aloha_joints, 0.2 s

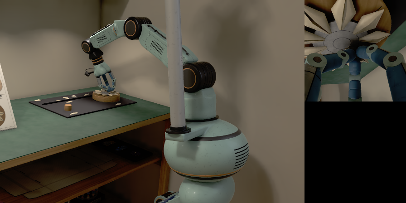R joints 3 49 56 -19 81 99, 555 -115 62, -30 -32 -90, -6 -93 35, 5, tips 0 -8 145, 12 4 146, -10 5 146. Torso joints 188. Base. Camera -804 1252 518, 60 -76 -25, -77 -63 9
[0.053, 0.860, 0.985, -0.336, 1.422, 1.731, 0.03, 0.000, -0.008, 0.145, 0.012, 0.004, 0.146, -0.010, 0.005, 0.146, 0.188, 0.000, 0.000, 0.000]

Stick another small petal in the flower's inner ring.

[0.040, 0.883, 0.959, -0.374, 1.454, 1.753, 0.08, 0.000, -0.015, 0.147, 0.013, 0.008, 0.146, -0.013, 0.007, 0.147, 0.188, 0.000, 0.000, 0.000]
